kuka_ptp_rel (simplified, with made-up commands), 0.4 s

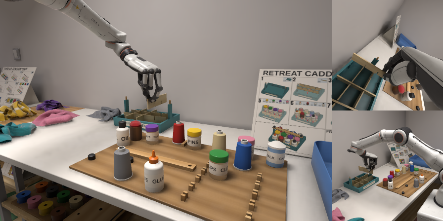R joints 1 52 59 -70 90 80, 775 -162 144, 0 -8 -100, -6 -100 8, 0, tips 21 58 176, 33 77 178, 9 77 177, -14 60 80, -31 60 72. Torso joints 511. Base. Camera -17 -573 298, 89 38 -23, 39 -92 -1

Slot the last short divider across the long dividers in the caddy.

PTP_REL {A1 -0.26, A2 2.50, A3 -0.57, A4 0.26, A5 -1.16, A6 2.80}
